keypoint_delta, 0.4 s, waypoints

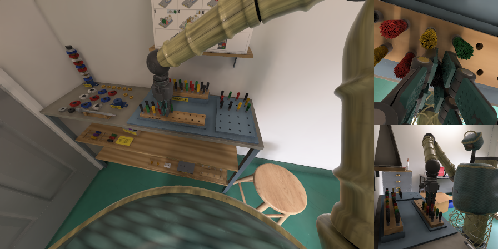R -105 412 483, 0 100 1, 98 1 -21, 8. Base. Camera 488, 0 73 68, 100 0 0

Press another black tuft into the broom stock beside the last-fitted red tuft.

R500500501488500501512500496 B500500500
